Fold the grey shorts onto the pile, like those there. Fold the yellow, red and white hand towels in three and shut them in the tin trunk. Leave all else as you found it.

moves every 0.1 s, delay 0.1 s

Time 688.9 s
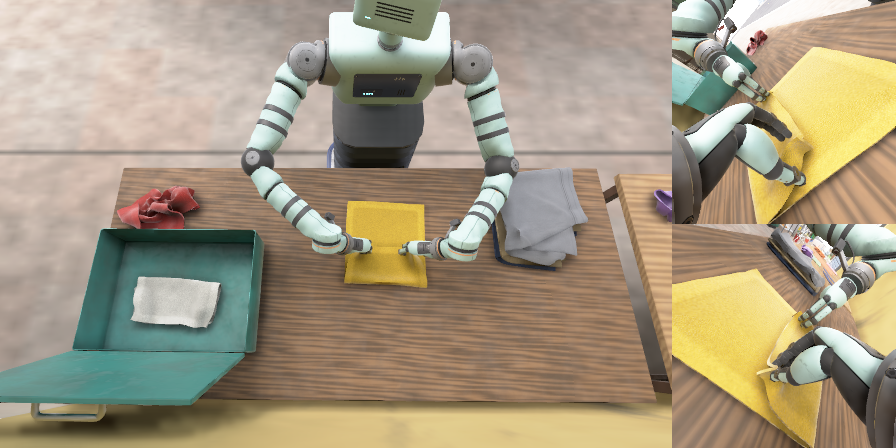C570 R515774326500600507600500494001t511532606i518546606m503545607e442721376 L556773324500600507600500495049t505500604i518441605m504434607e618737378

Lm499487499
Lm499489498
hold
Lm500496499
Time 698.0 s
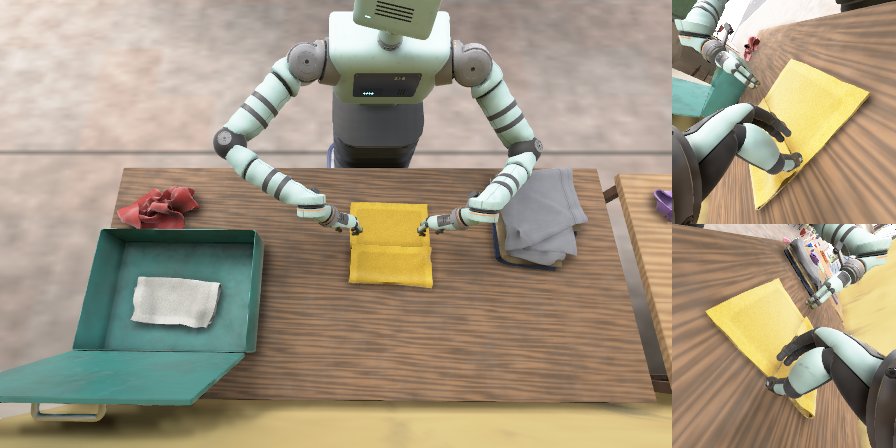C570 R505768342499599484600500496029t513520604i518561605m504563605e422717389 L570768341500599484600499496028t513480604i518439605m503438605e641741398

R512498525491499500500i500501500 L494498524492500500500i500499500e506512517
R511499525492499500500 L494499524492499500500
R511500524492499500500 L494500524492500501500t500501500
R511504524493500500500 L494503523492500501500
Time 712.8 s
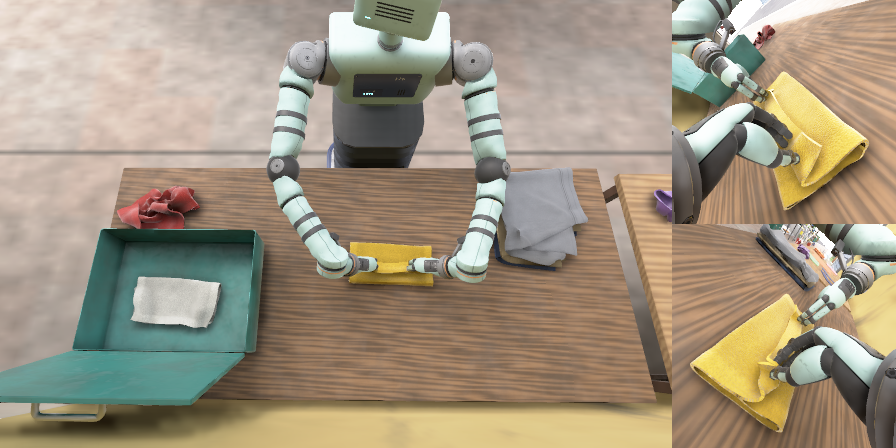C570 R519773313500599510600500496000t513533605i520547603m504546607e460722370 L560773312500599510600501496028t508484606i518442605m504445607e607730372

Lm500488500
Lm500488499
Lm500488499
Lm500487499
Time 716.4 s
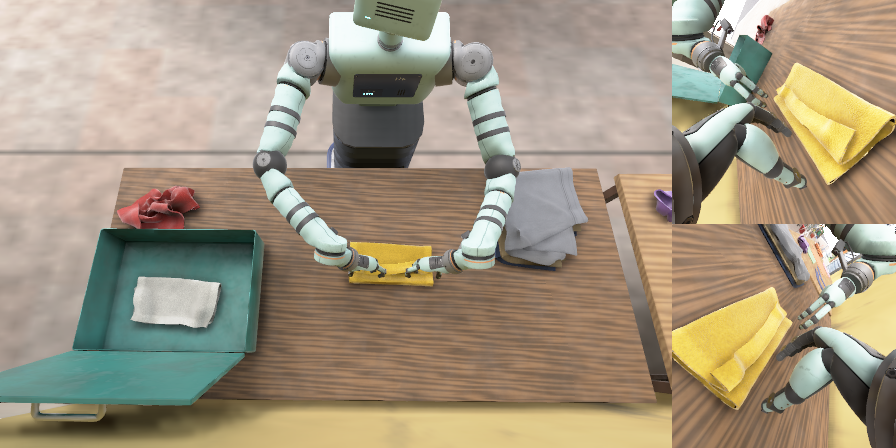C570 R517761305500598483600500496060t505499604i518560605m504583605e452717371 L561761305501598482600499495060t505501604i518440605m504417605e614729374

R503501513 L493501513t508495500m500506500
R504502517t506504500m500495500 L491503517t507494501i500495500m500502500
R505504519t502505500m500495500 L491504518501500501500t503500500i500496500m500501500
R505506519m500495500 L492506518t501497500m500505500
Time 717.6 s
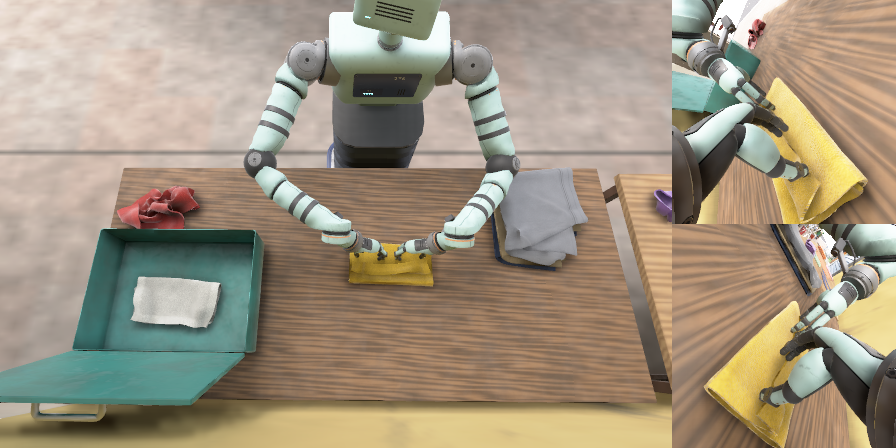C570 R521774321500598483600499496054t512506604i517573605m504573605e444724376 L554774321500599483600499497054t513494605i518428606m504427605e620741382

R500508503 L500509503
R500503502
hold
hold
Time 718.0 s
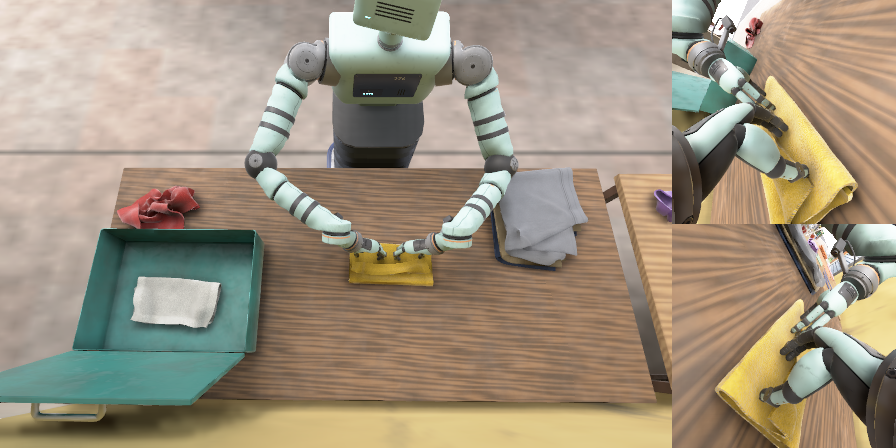C570 R521776322500598483600499496054t512506604i517573605m504573605e444726377 L554776321500599483600499497055t513494605i518427606m504427605e620742383

L500499501
R500499501
L500499500
L500499500
hold
Lt500500499
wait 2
R500499497 L500499498
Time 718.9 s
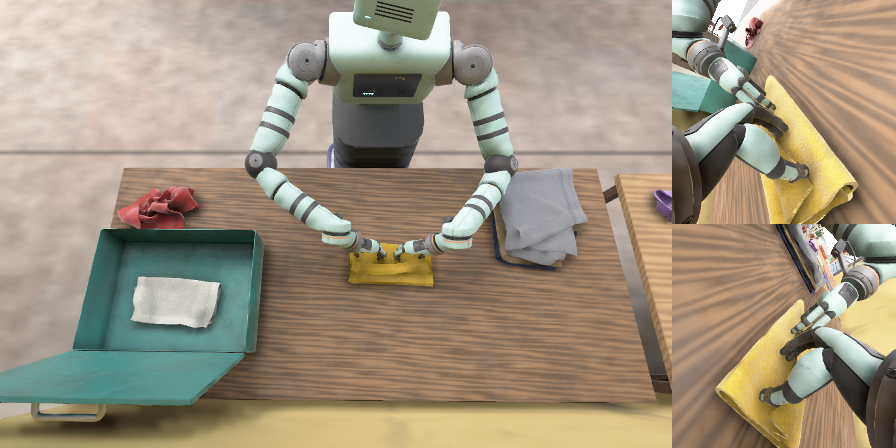C570 R521777322500598483600499496054t512506604i517573605m504573605e444726377 L554777321500599483600499497055t513495604i518427606m504427605e620742383

R500499494 L500499495t500499500
R500499492 L500499492
R500499490500501501500 L500499490
R500499489 L500499490500501501500
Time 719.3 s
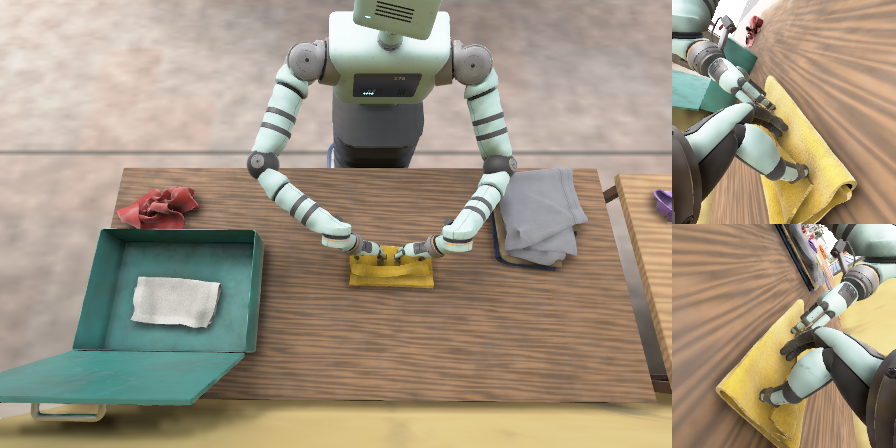C570 R521777319500598483600499496054t512506604i517573605m504573605e447726375 L554777318500599483600499497054t513494604i518427606m504427605e617741381

R500499489500500500500 L501499489t499500501
R500498489t501500501 L501499489499500500500i500499499
R500499489 L500499489
R500499489 L500499489
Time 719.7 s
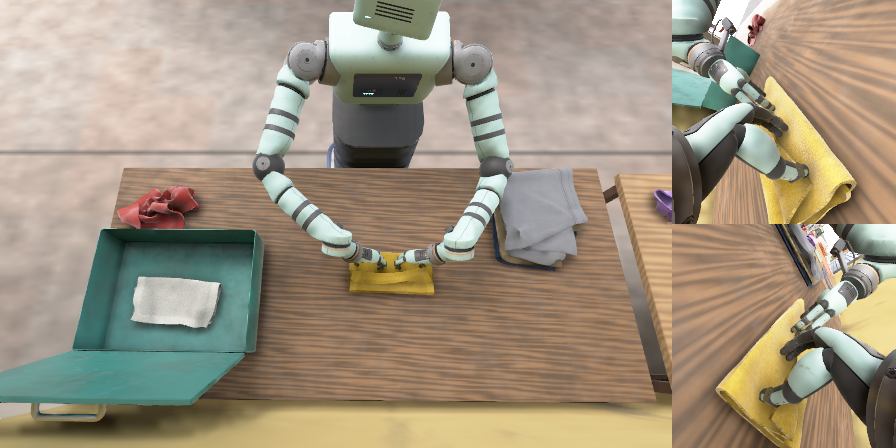C570 R521777313500599483600499496055t513505605i518573605m504573605e451726374 L554777313499599483600500496055t513494605i518427605m504427605e614739378

R500498489 L500499489
R500498489t500499500i500499500 L499498489
R499499489t500505500i500496500m500498500 L500498489i500500501
R500499489t500511499i500492500m500496500 L500499489
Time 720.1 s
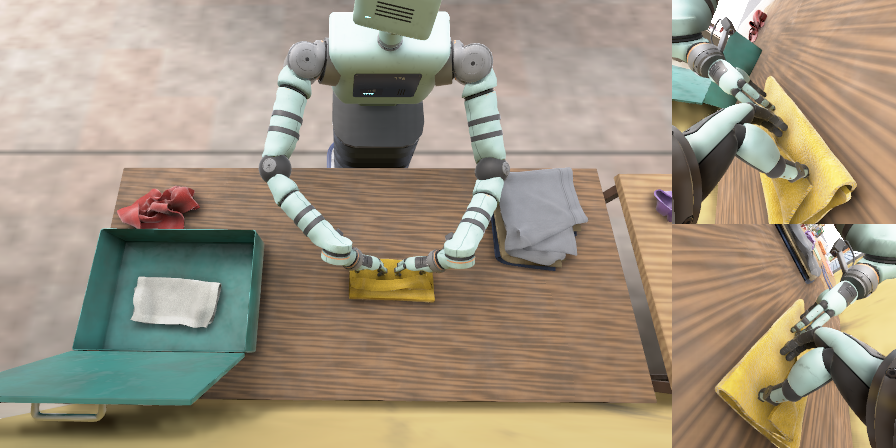C570 R521777308500599483600499496054t513506605i518573605m504573605e456726372 L554777307499599483600500496055t513494605i518427605m504427605e609737376

R500499489t500516498i500489499m500494499 L500499489i500501501
R500499489t500512498m500494499 L500499488i500501500
R500498489i500493499m500493499 L500498488t500498500i500502500m500501500
R500497488t500502500i500496500m500494500 L500497488t500493500i500505500m500503500
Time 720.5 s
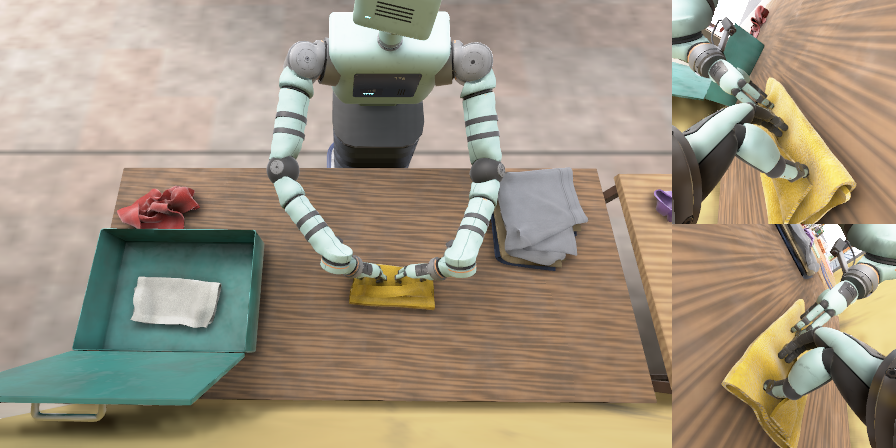C570 R521777302500599483600499496033t514519604i518562605m504566604e462725371 L554777302499599483600500496055t513494605i518427605m504427605e603733373

R500497489t499499501 L500497490t501487499i500508500m500505499
R500495494t499498501i500499501 L500495494t500490499
R500491498m500498501 L500491498i500506499m500505499
R500487500i500499500 L500487500i500504499m500505500
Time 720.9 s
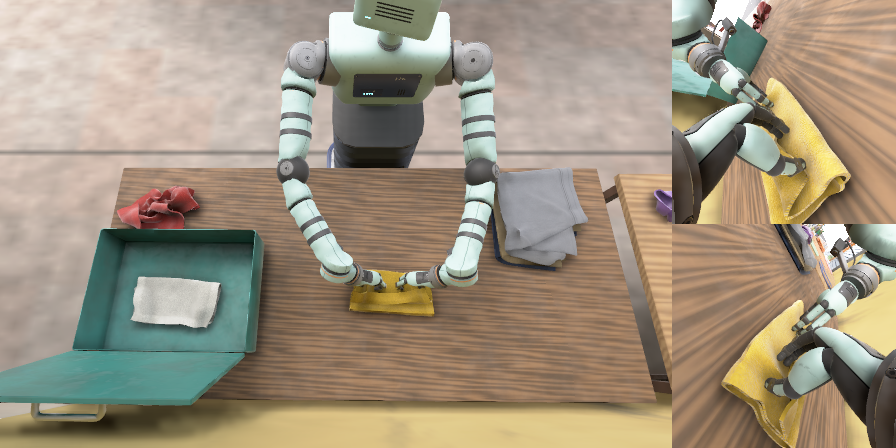C570 R521776298500599483600499496029t513519604i518560605m504561604e467724370 L554776297499599483600500496040t513485604i518433606m504431605e599730371

R500485501t500496500i500504500m500503501 L500485501t500506500i500497500m500499501
R500485503t500491500i500509500m500509500 L500485503t500511501i500491501m500493501
R500486504t500488500i500513500m500512500 L500487504
R499488505 L500488505t500507500
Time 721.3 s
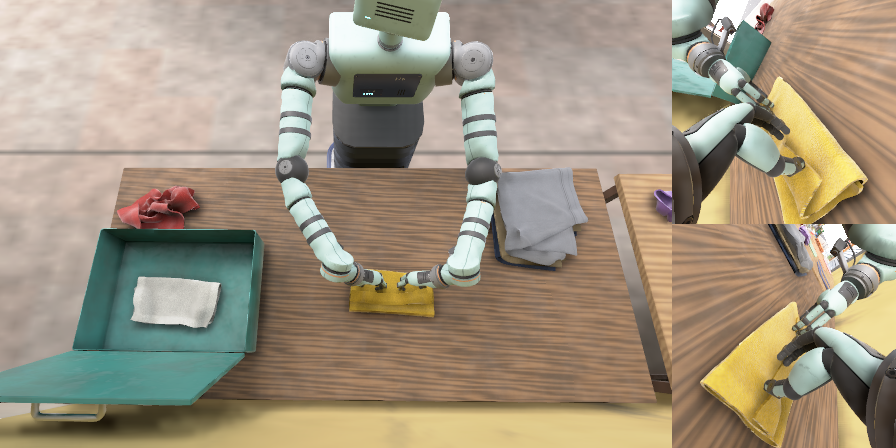C570 R521770298500599483600500496040t513513604i518565605m504566605e465721369 L554770297499598483600500496047t513490605i518431606m504430605e601728370

R499488507e494494499 L500488507
R500488508e492494499 L500488509
R500489510e492496500 L500489510
R499490511 L501490511
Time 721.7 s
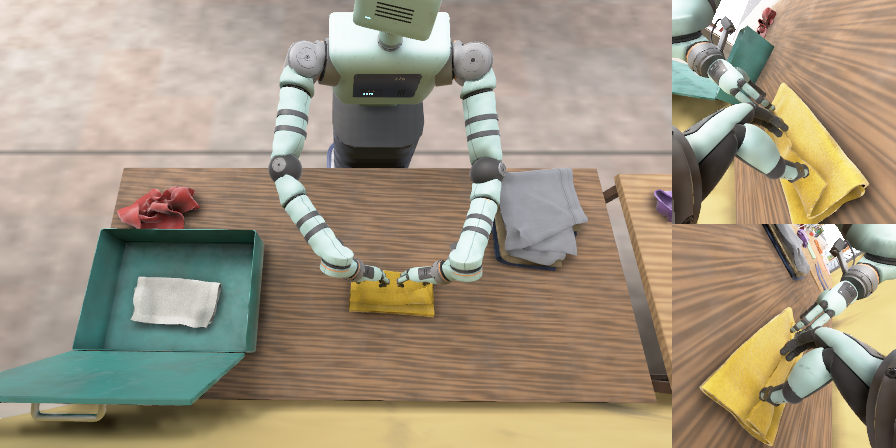C570 R521766300500599483600500496054t513506604i518573605m504572605e460718369 L554766299499598482600500496055t513494604i518428606m504427605e605729371

R499491511 L500491511
R500494510 L500493510
R500495508 L500495508
R500496505 L500497505
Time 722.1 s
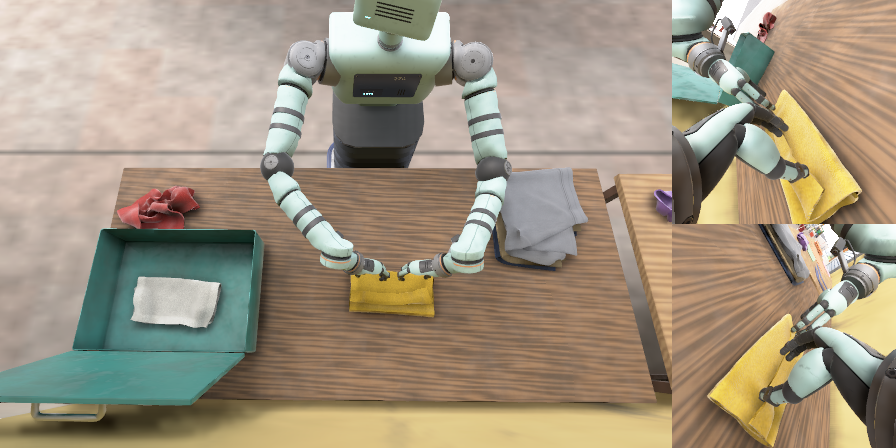C570 R521763304500598483600500496054t513506604i518573605m504573605e456717370 L554763303499598482600500496055t513495604i518428606m504427605e609730372

hold
hold
hold
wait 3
R500499502 L500497502
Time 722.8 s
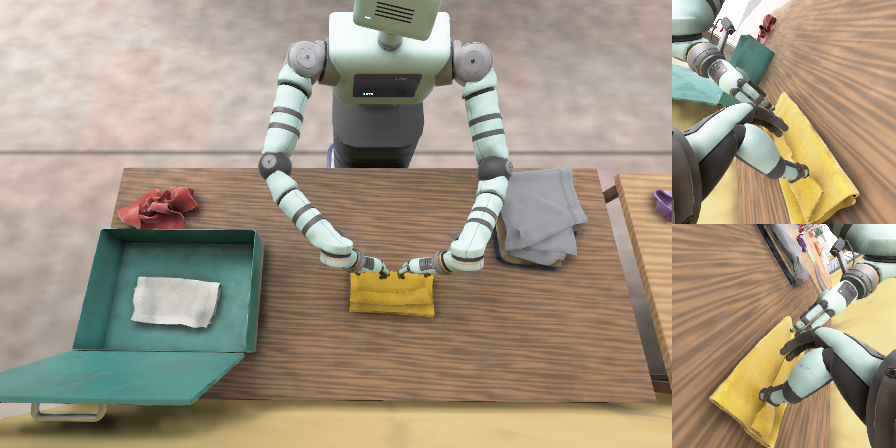C570 R521763305500599483600499496054t513506604i518573605m504573605e456717370 L554763304499598483600500496055t513495604i518428606m504427605e609730372

hold
hold
hold
R498503501501501500500t500501500i500499500 L503504499501501500500t500499500m500501500
R496509501 L505510496
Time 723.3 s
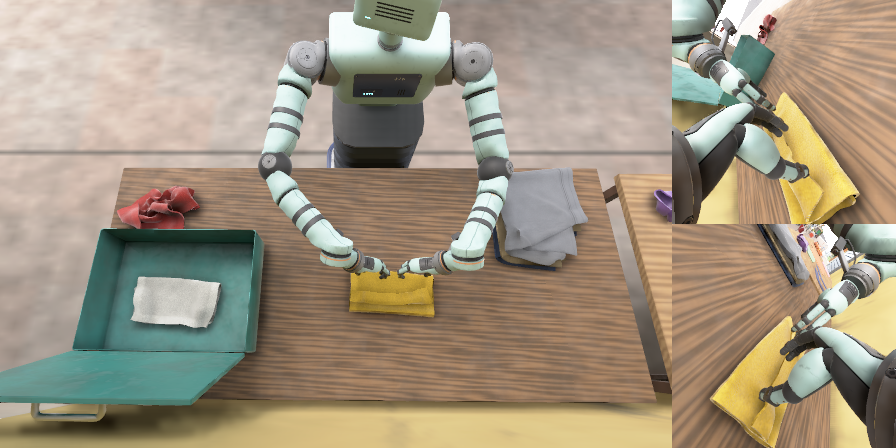C570 R521763305500599483600499496054t513506604i518573605m504573605e456718370 L554763304499599483600500496055t513495604i518428606m504427605e609730372

R495511501501501500500 L506512495501501500500
R495511502501502500500 L506512495501501499500
R495511502501502501500 L505511495501502499500
R496510502501501501500 L505510496501502500500
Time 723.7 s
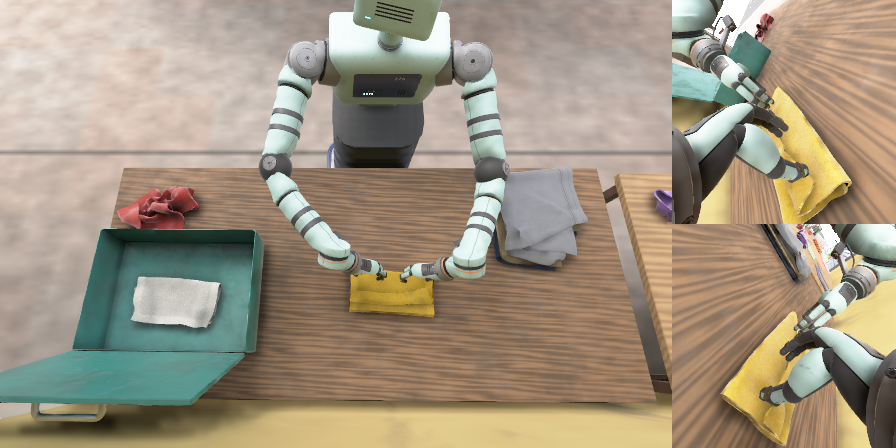C570 R519769305499599485600500493053t513507604i518572605m504573605e455721371 L557769301499599485600500494054t513494604i518428606m504428605e605729371

R498506502 L503505499
hold
R500498501
L500498502
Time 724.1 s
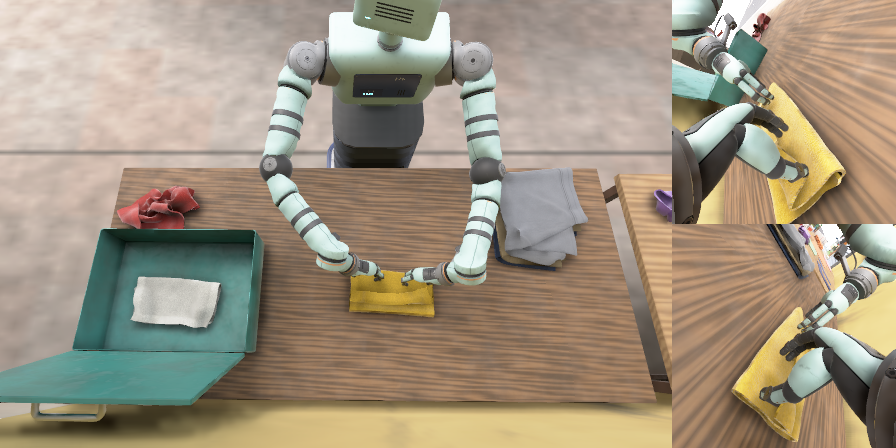C570 R518771305499599486600500493053t513507604i518572605m504573605e456722371 L558771300499599486600500492053t513494604i518428606m504428605e603729371

hold
R500499502 L500499502
R500502503 L500502503
R500505503 L500505504
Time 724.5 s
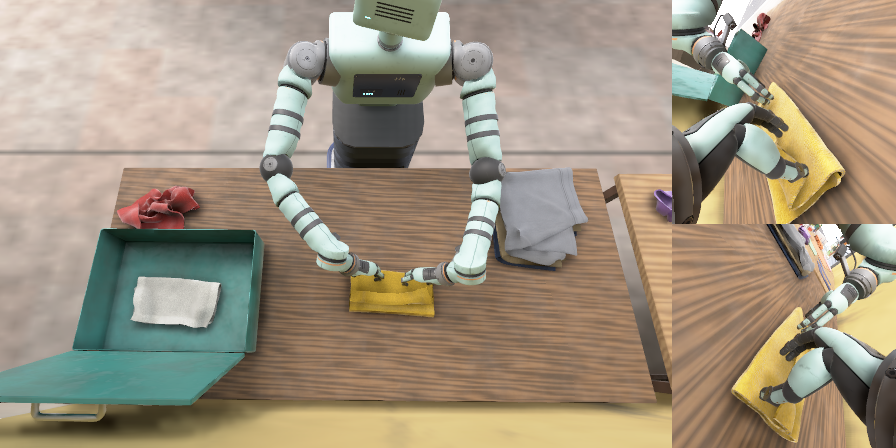C570 R518772305499599486600500493053t513507604i518572605m504573605e455722371 L558772300499599486600500492053t513494604i518428606m504428605e603729371

R501506503500500499500 L501506505
R501506504 L501506506
R501507504 L501506506500499500500
R500506504 L500505505
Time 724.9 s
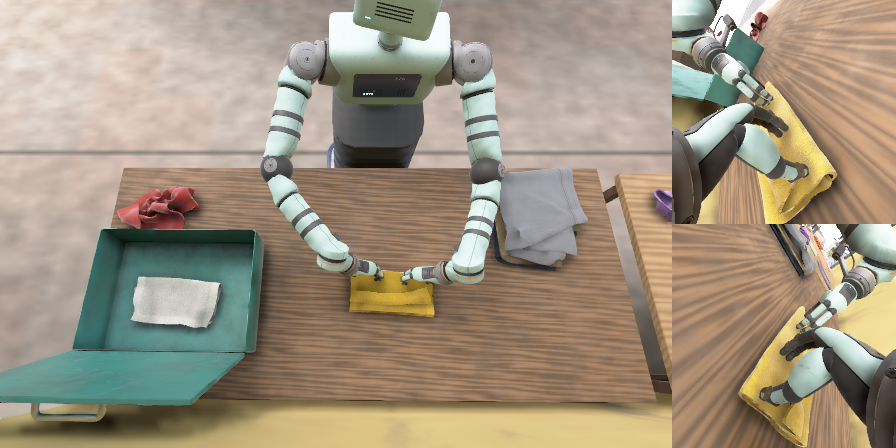C570 R519775306499599486600500493053t513507604i518572605m504573605e455724372 L558775301499599486600500492053t513494604i518428606m504428605e604731372

R500503503 L500502503
hold
L500499502i500501499
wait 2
Rt500499500
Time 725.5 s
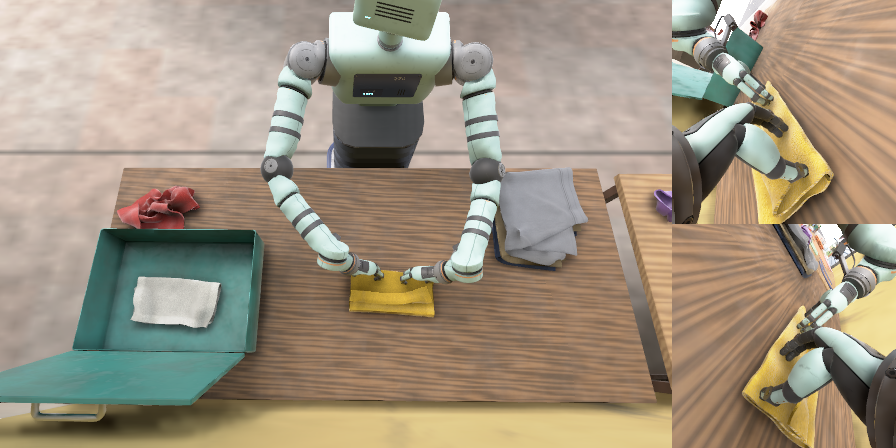C570 R519777306499599486600500493053t513507604i518572605m504573605e455725372 L558777302499599486600500493053t513494604i518428605m504428605e605733373

R500499501
L500499502t500499500
R500499501
R500500501 L500500502i500500501
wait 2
Rt500500501i501500501 L500499501
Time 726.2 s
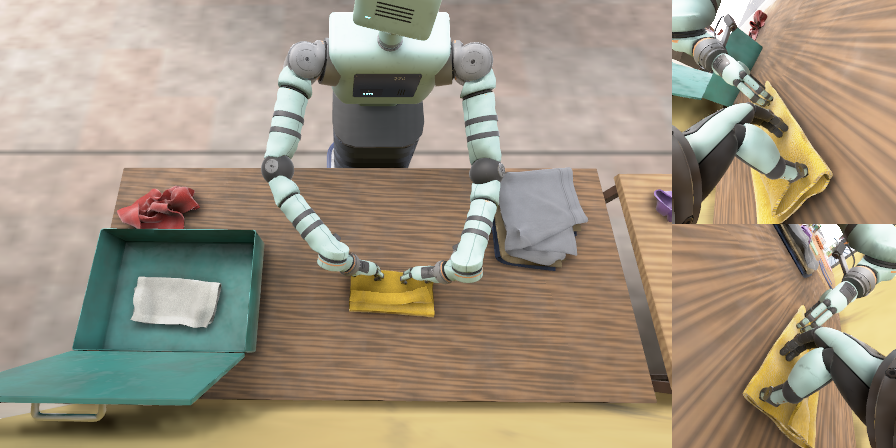C570 R519777306499599486600500493053t513506604i518572605m504573605e456725372 L558777302499599486600500493053t512494604i517428606m504428605e605733373

R500500501
hold
Ri500501500
Rt500507500i500496500m500498500
Rt501516498i499490499m500494499
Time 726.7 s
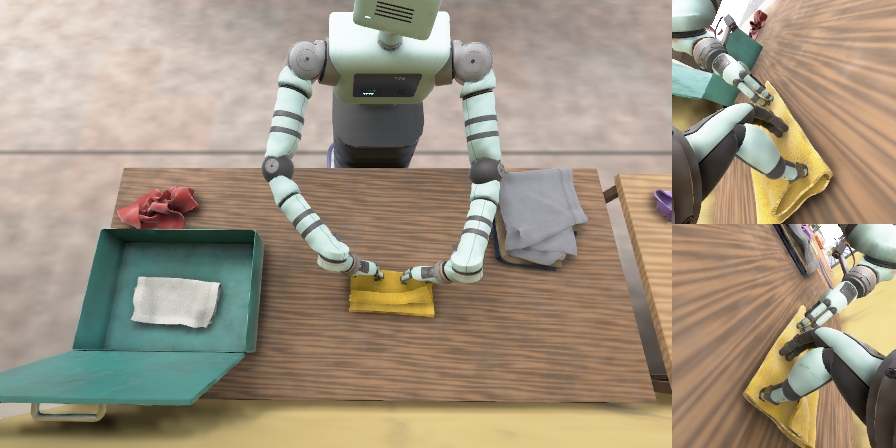C570 R519777306499599486600499493053t513507605i518572606m504573605e456725372 L558777302499599486600500493053t512494604i517428606m504428605e605733373

Rt502526495i499483498m500491499 Lt501499501
Rt502523494i499484497m500490498 Li501500500
Rt501513497i500488498m500490499 Li501500499
Rt500502500i500494499 Lt500499500i500499500
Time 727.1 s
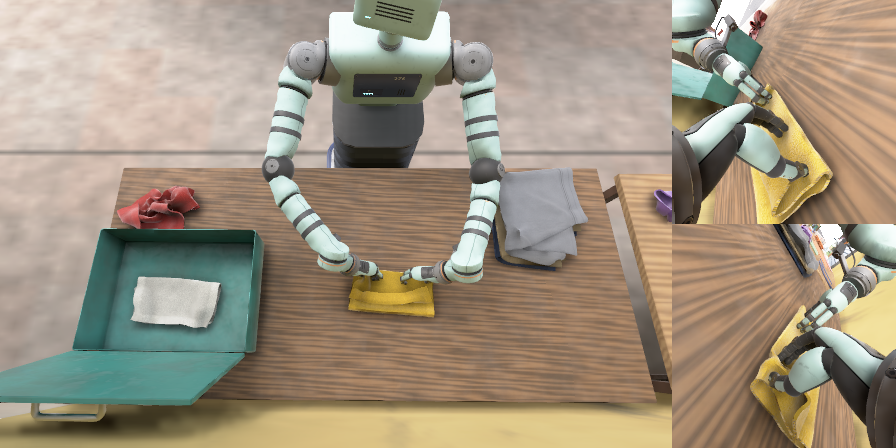C570 R519778306500599486600499493017t514530601i517558604m504562604e456725372 L558777302499599486600500493053t513493605i518428606m504428605e605733373

R499499502t499500501i500495499m500494500 Lt500491499i500504500m500503499
Rt501512496i500487497m500492499 Lt501479497i499512500m500507499
R500500501t502523489i500480493m500489497 Lt502468492i499521497m500512498
Rt503523489i500480493m500490497 L500500502t503467489i499525494m500515497
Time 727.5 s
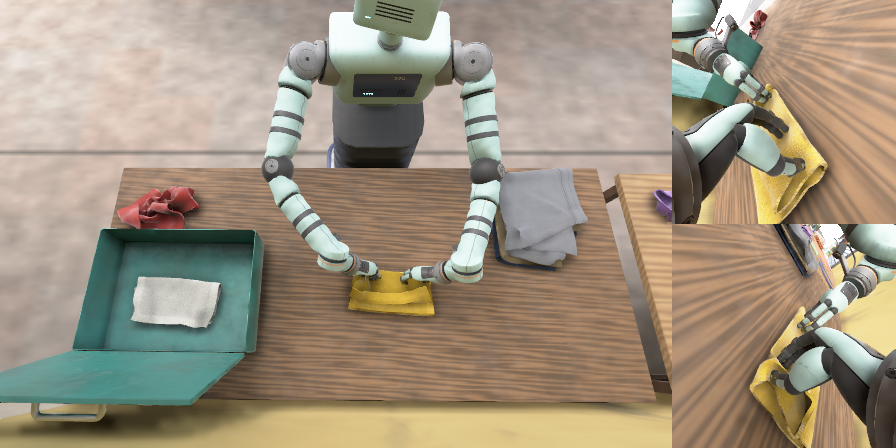C570 R519778306500599486600499493010t514532601i517555604m504555603e456726372 L558777302499599486600500493037t513482604i517433606m504432605e605733373

Ri499481493m500491498 Lt503474490i500523494m500516497
R499500501t503520490i499481493m500491498 L500499501t502483493i500519494m500513498
Rt503521489i499480492m500490497 Li500518494m500511498
Rt503522489i500479492m500490496 Lt501484492i500519493m500512497
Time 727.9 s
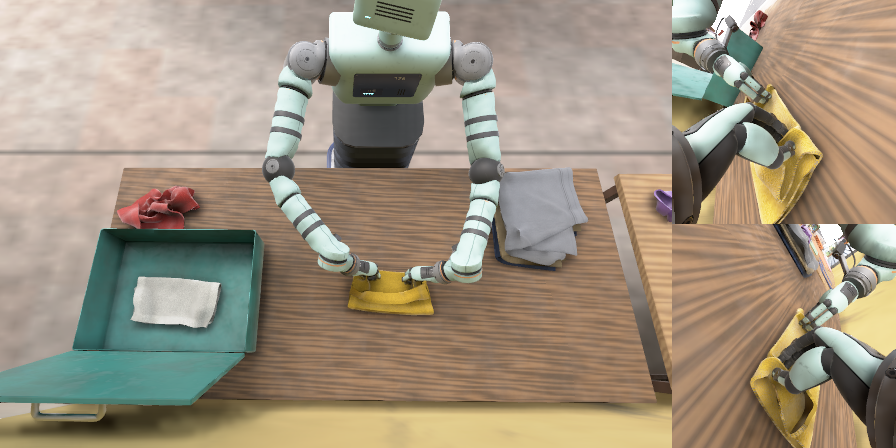C570 R519778306500599486600499493006t513534601i516553604m504552604e457726372 L558777302499599486600500493006t515463600i517445604m504444604e604733373

R499501501t504523488i500478491m500489496 Lt501483491i500520493m500512496
Rt505523488 Lm500512496
Rm501489496 L502501501t501482491i499520493m500513496
Rt503524487i498478490m501489495 Lt501481490i498520492
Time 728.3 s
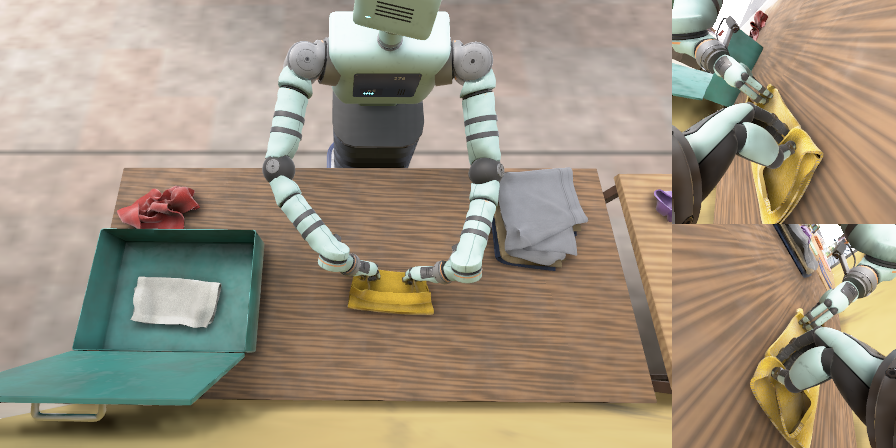C570 R519778306500599486600499492004t515534602i520552605m504551604e457726372 L557777302498599486600501493004t516463600i519446605m504446605e604733373

Ri496478491 L502500502t501480489i498521491m500513495
Lm501514494
Ri499477490m499489495 L501501501i499522491
R499502501t503525486m499488495 Lt501479489i497521491
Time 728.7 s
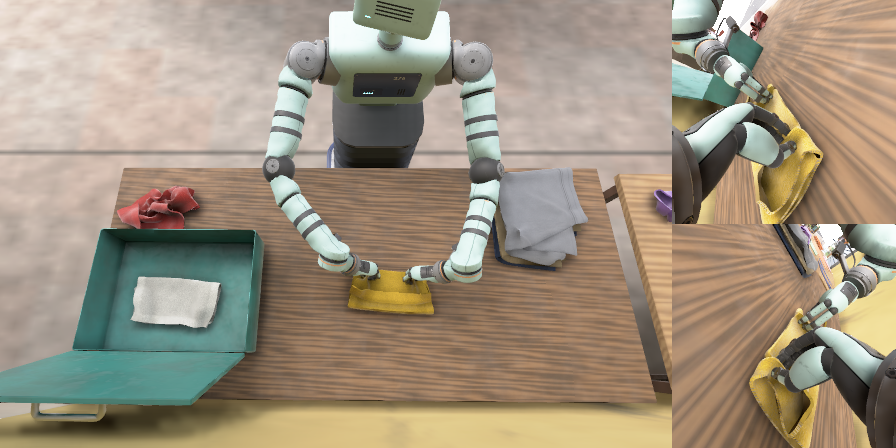C570 R519778306500599486600499493004t514534602i518552605m504551604e457726372 L557777302498599486600501493004t516463601i519447605m504447605e604733373

R499501501
R499501501t503526486 L501500500
Ri498477490 L501501500t503478488i503521491
R500501501 L500501501
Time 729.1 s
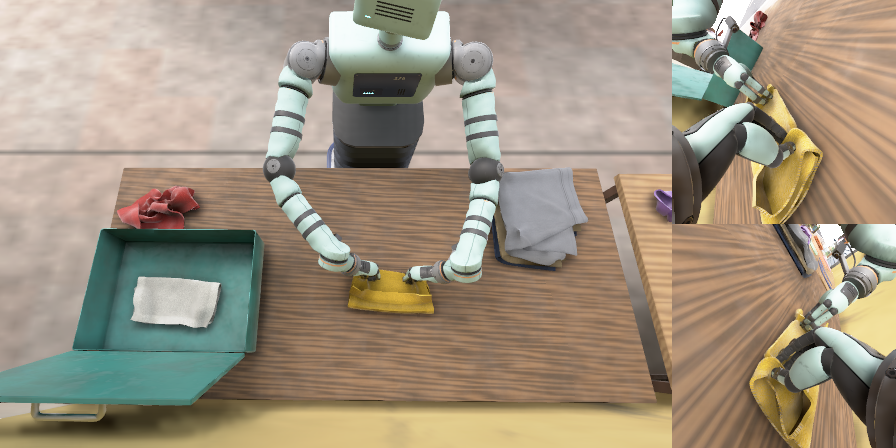C570 R520778306500599486600499493004t514534602i518551605m503550605e457726372 L557777302499599486600500493003t515463601i515447605m504448605e604733373

hold
Ri499477489 Li498522491m499513495
Rt504527485m502489495 L500501501
R500501500 Lm499513494
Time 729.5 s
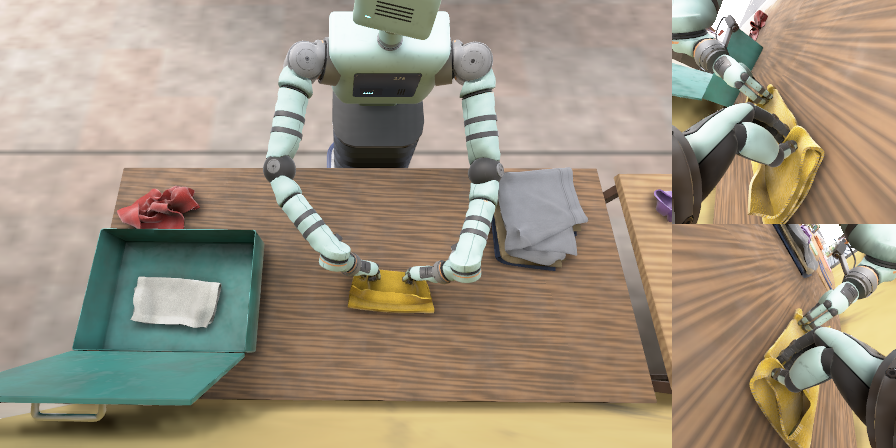C570 R520778306500599486600499493004t513534602i517551605m503549605e457726372 L557777302499599486600500493002t515463601i515448605m504449605e604733373

L500501501t502477487i501522490m500513494
R500501501 Li503522490
R500501501 L500501500
R500501501 Lt501476487
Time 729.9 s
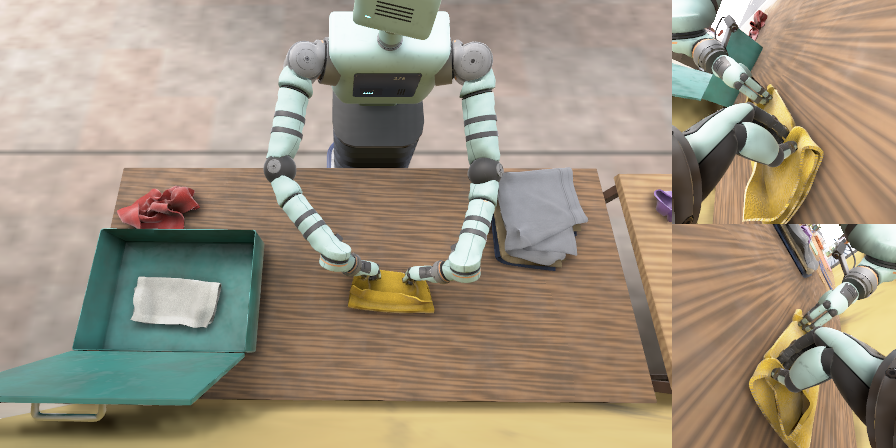C570 R520778306500599486600499493004t513534602i517550605m504549605e458726372 L557777302499599486600500493002t516464601i517449605m502450605e603733373

R501501501 L500501501
L499501501
R501502501
L499501501
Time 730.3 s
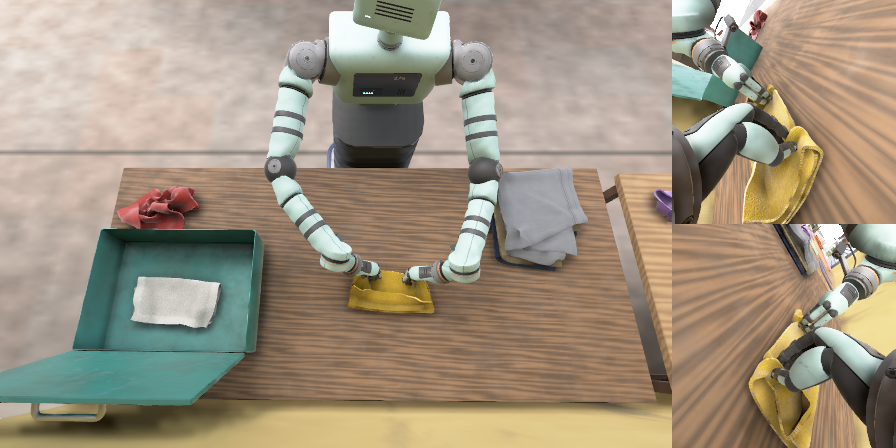C570 R521778306500599486600499493003t513534602i517550605m504549605e458726372 L556777302499599486600500493002t516464602i516448605m502450605e603733373

R501501501 L499502501t501476486
hold
hold
R500502501
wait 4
R500499500 L500498500
R500495500 L500495500
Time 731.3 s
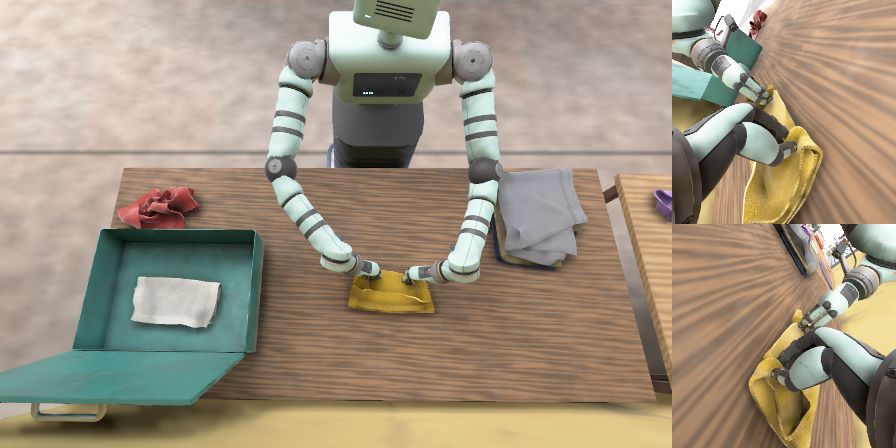C570 R521778306500599486600499493003t513534602i517550605m504549605e458726372 L556778302499599486600500493002t516464602i516448605m502451605e603733372

R500492501 L500491501
R500488501 L500488501500500500500
R500486501 L500486501
R500486502 L500485502500500500500i500523490
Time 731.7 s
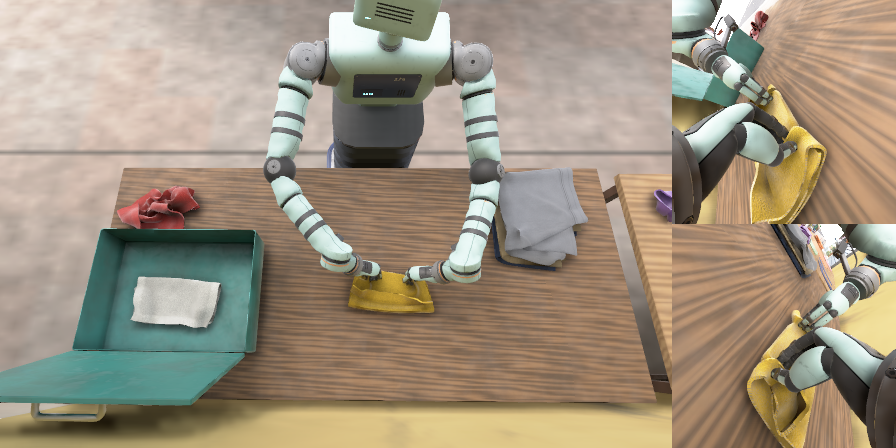C570 R521775305499599486600500493003t513534602i517550605m504549605e457724371 L556774302499599486600500493001t516464602i516448605m502451605e604731372

R499486502 L500486502
R499487501 L500487501
R500488500501500501500 L500488501t501475486m502512495
R500489501 L500489501i499523489
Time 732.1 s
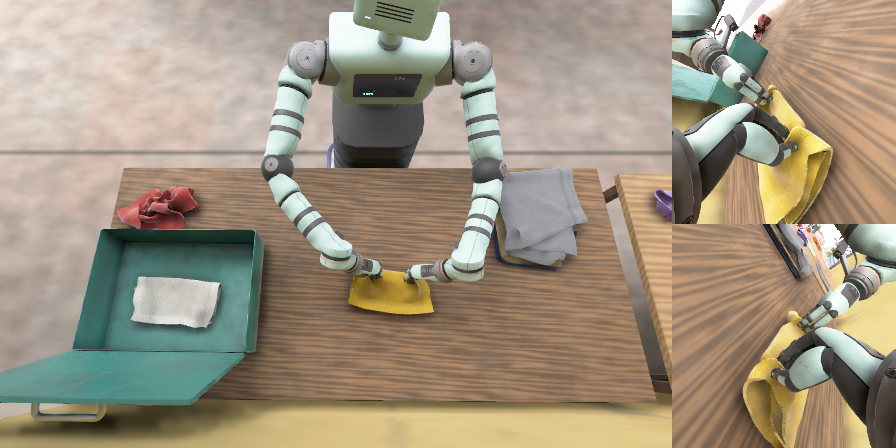C570 R521769305499599486600500493003t513534602i517550605m504549605e457721371 L556769302499599486600500493001t517464602i517449606m502451605e605729371

R500491501 L500491501
R499493501 L500493502500501500500t500474486m500512494
R499495502 L500495502
Lt500474485
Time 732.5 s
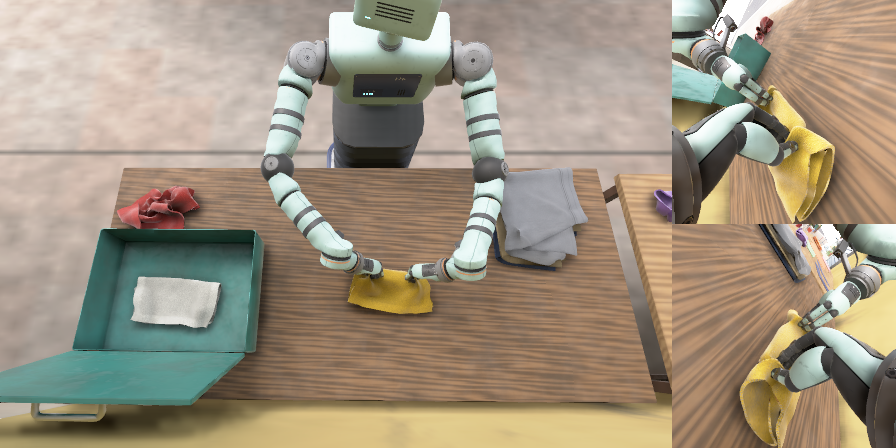C570 R521766305499599487600500493003t513534602i517550605m504549605e456719370 L556766302499599486600500492001t517464602i518449606m504452606e605728371

Li499524489m500513494
R500499501 Lt501474485
Li499524488m500513493
Lt501473484
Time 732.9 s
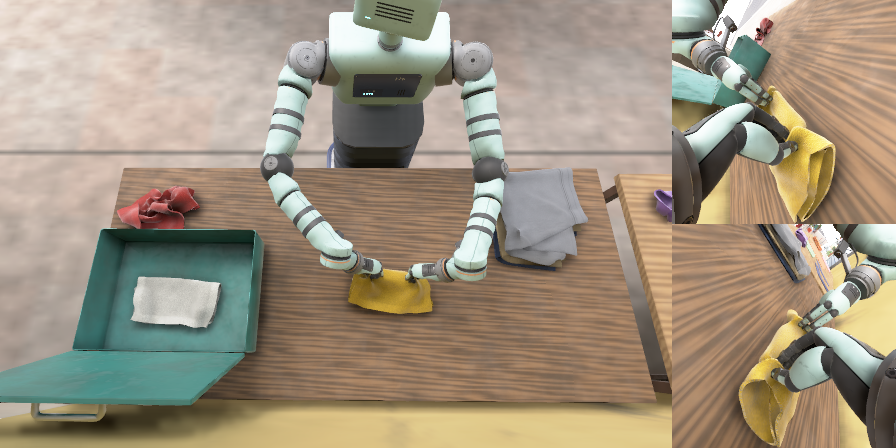C570 R521766305499599487600500493003t513534602i517550605m504549605e457719370 L556766301499599487600500492001t516464602i517449606m503452606e605728371

Li499525488
hold
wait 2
R500494501 L501494502500499500500
R500489500499499500500 L501489503500498500500
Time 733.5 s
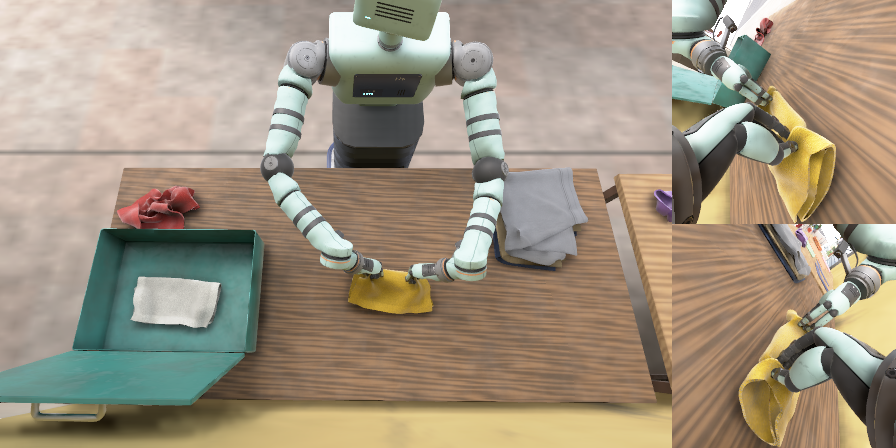C570 R521766305499599487600500493003t513534602i517550605m504549605e457719370 L556766302499599487600500492001t517464603i518449606m502453605e605728371

R499484499 L501485504499498500500
R499481499499499500500 L501483504499498500500
R500480499499498500500 L501481504499498500500
R500481500499498499500 L501481504499498500500
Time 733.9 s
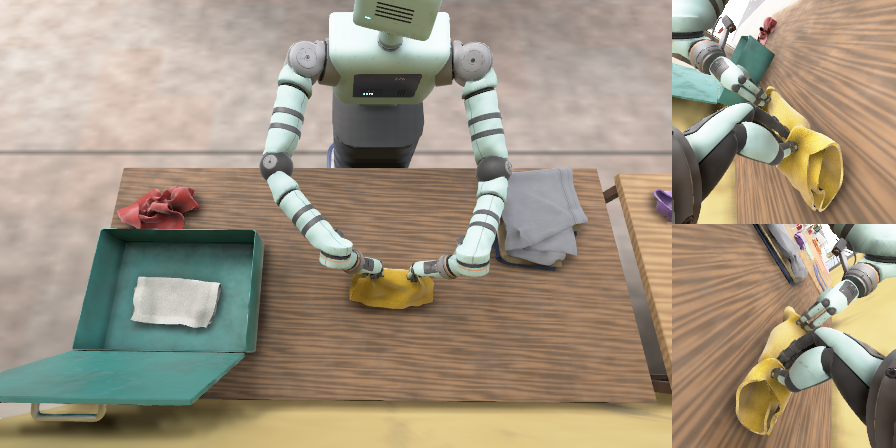C570 R521759304499599485600500494003t513534602i517550605m504549605e457716369 L557759302500599486600500495001t517464603i518449606m501453605e608727371

R500481501499498499500 L500481504499498500500
R499480501499498500500 L500481504499498500500
R499480502499499500500 L500481504
R499481503498500500500 L500481505499499500500
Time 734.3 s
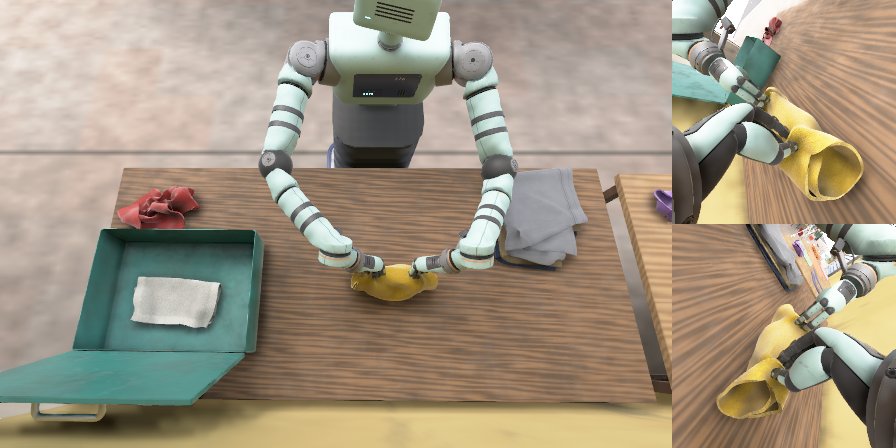C570 R521751304500599484600499497003t514534602i517550605m504549605e456712369 L557752303500599484600499498001t517464603i518449606m501453605e611724371

R499481504 L500481505498500500500
R500481504499500500500 L500480505
R500481505498500500500e498489499 L500480505499500500500
R500481506 L500481505498500500500
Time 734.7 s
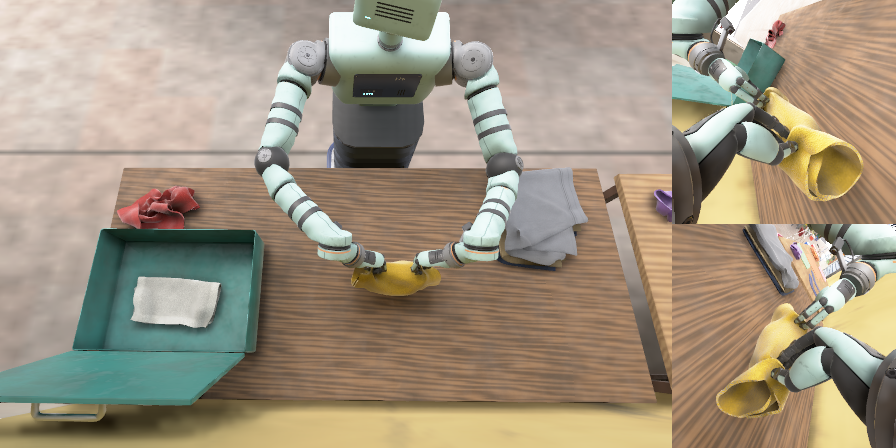C570 R521744305500598482600499497003t514534602i517550605m504549605e454708369 L557744305500598482600499498001t517464603i518449606m501453605e613721371

R499482507499500500500 L500482506
R499483507498500500500 L501484505499500500500
R500486506 L500487504499500500500
R500490504 L500490504
